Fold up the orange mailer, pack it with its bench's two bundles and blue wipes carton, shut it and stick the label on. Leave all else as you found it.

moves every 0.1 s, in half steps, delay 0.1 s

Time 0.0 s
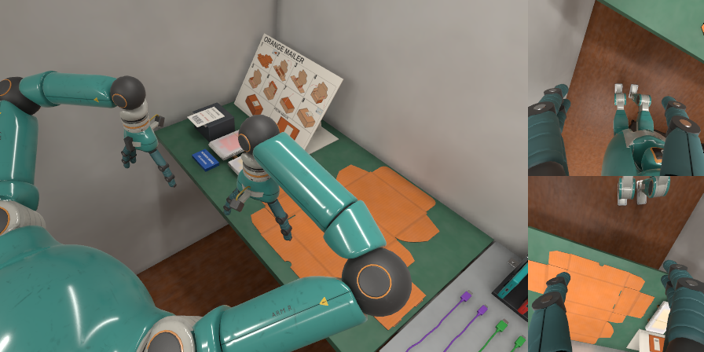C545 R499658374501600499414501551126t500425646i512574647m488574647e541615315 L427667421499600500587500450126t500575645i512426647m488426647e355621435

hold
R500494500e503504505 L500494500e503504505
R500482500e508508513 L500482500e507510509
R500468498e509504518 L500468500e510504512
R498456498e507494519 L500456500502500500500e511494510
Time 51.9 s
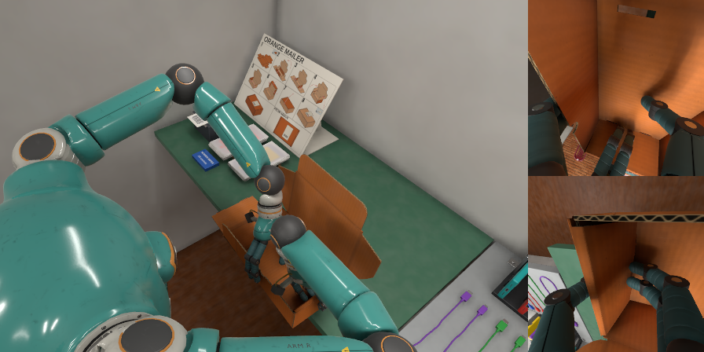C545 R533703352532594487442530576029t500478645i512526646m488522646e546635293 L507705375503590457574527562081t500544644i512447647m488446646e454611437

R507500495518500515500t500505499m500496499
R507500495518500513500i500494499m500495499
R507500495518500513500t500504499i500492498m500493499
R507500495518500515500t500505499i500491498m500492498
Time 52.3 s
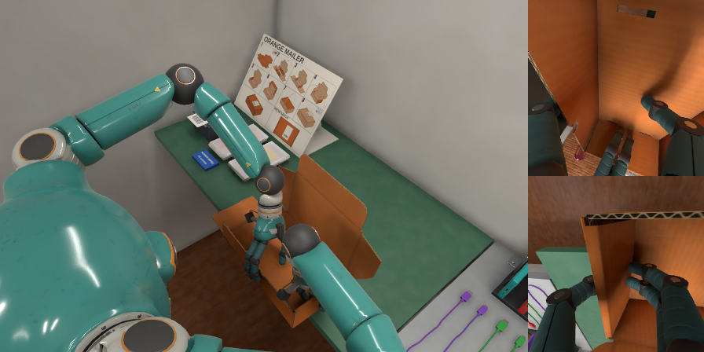C545 R534703351524597498440516578025t500481644i512525647m488522646e546634283 L507705375503590457574527562081t500544644i512447647m488446646e454611437

R507500495518498515500t500505499i500491498m500491498
R507500495516500513500t500506498i500491497m500490497
R505500497t500507498i500490497m500490497
R504500499500500500500t500507498i500489497m500489497
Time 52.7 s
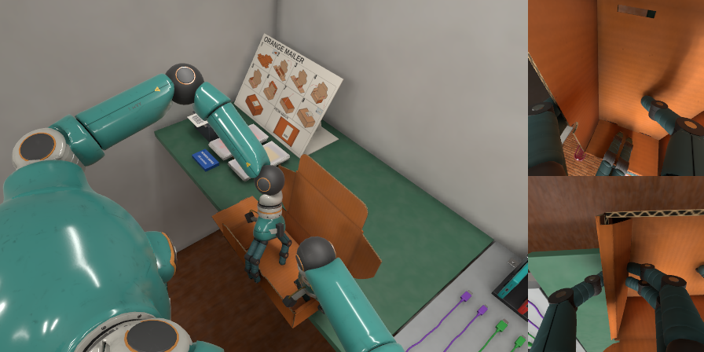C545 R534703350513598512439499580020t500484643i512522646m488520646e544633273 L507705375503590457574527562081t500544644i512447647m488446646e454611437

R502500498495500495500t500507498m500488496
R502500498493500495500t500508497i500488497m500487496
R504500499494500497500t500510496i500487496m500486495
Ri500486496
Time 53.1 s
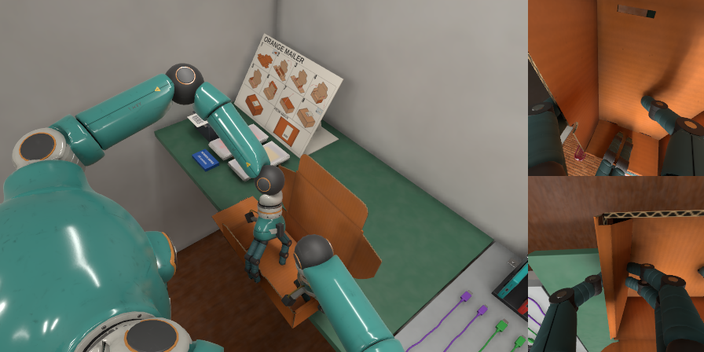C545 R534703351516598509439503579020t500484644i512521646m488519646e545633274 L507705375503590457574527562081t500544644i512447647m488446646e454611437

Rt500511496m500485495
Rt500512495i500485495
R502502500500500500500t500513495m500484495
Ri500484495m500484494
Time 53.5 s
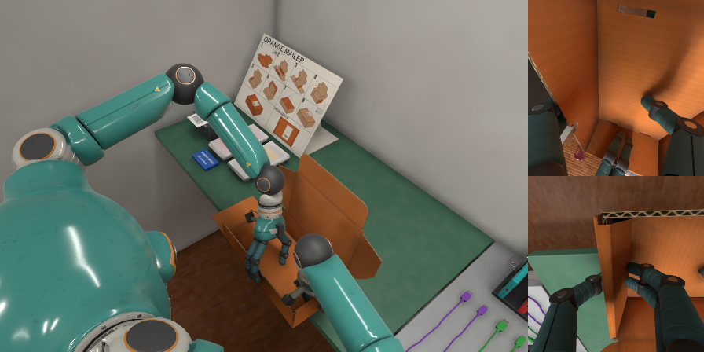C545 R534703351516598508439503579019t500484644i512521646m488519646e545633274 L507705375503590457574527562081t500544644i512447647m488446646e454611437

Rt500514494m500483494
Rt500516493
Rt500517492i500483494m500482493
Rt500518492
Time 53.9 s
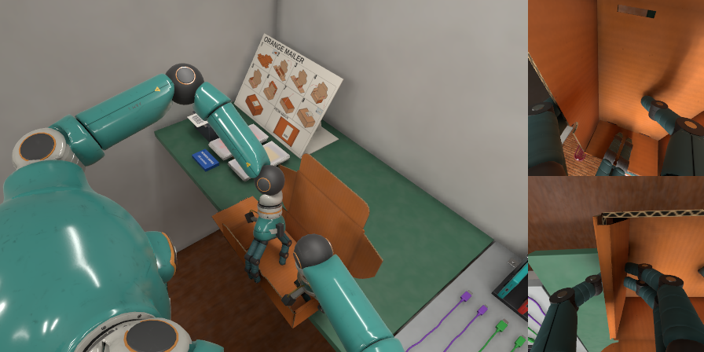C545 R534703350516598509439503579016t500485644i512518646m488517646e545633274 L507705375503590457574527562081t500544644i512447647m488446646e454611437

Rt500519492i500484494m500483493
hold
hold
Rt500517492i500487495m500485494
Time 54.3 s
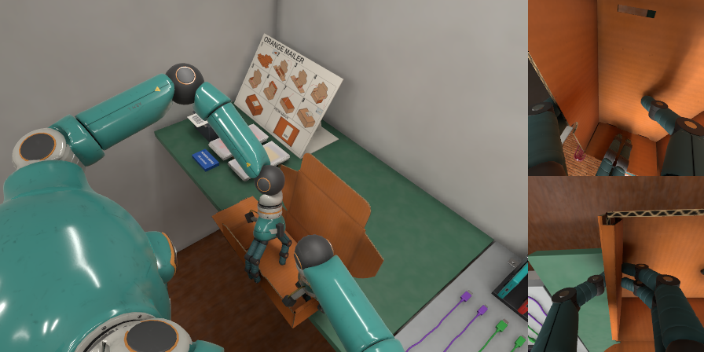C545 R535703350516598508439503580005t500488643i512511644m488510644e545633274 L507705375503590457574527562081t500544644i512447647m488446646e454611437

Rt500517492i500491497m500488496
Rt500515493i500492497m500490496
Rt500506498i500497499m500496499
Rt500499500i500501500m500501500
R497500506t500498500i500502500m500502500
Rt500498499i500503499m500504499
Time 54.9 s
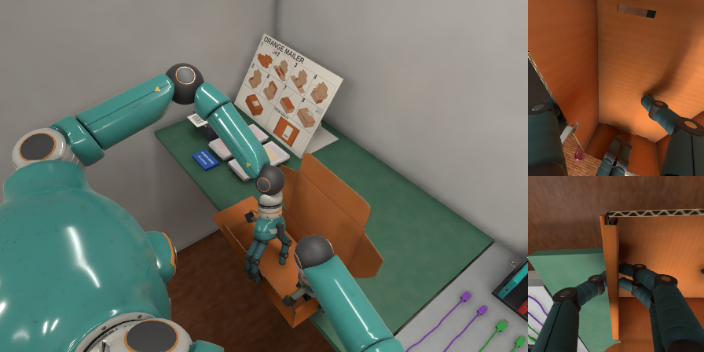C545 R534703350516598508439503579006t500487644i512511644m488510645e545633274 L507705375503590457574527562081t500544644i512447647m488446646e454611437

Rt500498500i500504500m500504500
Rt500495500i500506501m500507501
Rt500493501i500507502m500508502
Rt500493501i500506502
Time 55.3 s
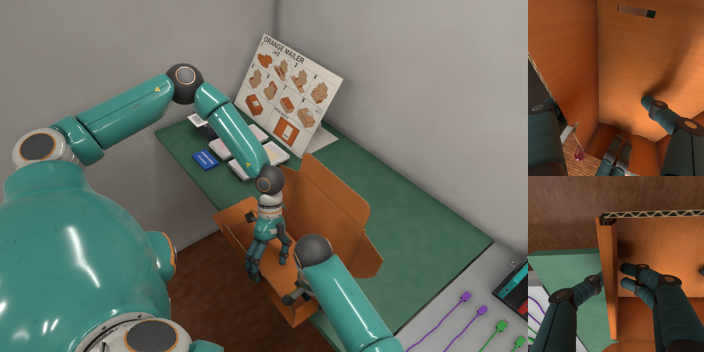C545 R534703350516598508439503579014t500483644i512514644m488514644e545633275 L507705375503590457574527562081t500544644i512447647m488446646e454611437

Rt500496501m500505501
Rt500499501i500503501
R502502502493500495500
R502502502484500487500
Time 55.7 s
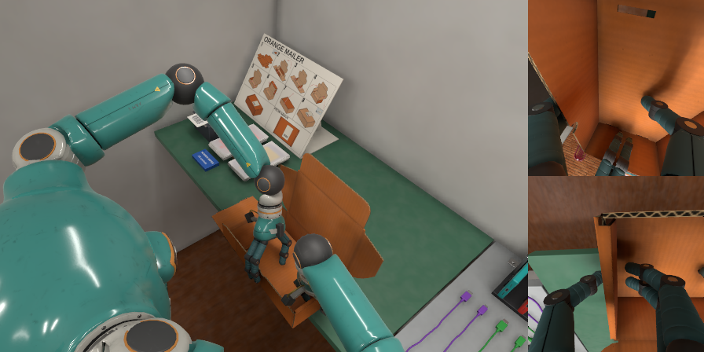C545 R534703351516598508439503579028t500476645i512521646m488521646e545633275 L507705375503590457574527562081t500544644i512447647m488446646e454611437

R499504504480500485500
R497504506480500485500
R497504506480500485500
R499504506482500487500
